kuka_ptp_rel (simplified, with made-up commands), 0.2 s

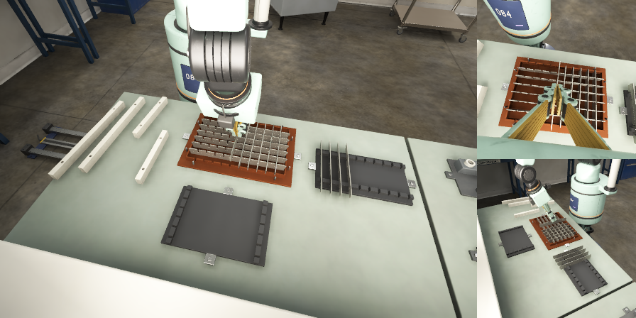R joints -22 40 130 17 35 7, 423 220 79, -43 0 -91, 1 100 0, 1. Torso joints 198. Camera 909 311 581, -60 -10 -79, -20 98 3

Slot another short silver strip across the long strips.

PTP_REL {A1 0.01, A2 0.01, A3 -0.01, A4 -0.19, A5 0.01, A6 -0.08}
GRIP(0.0)
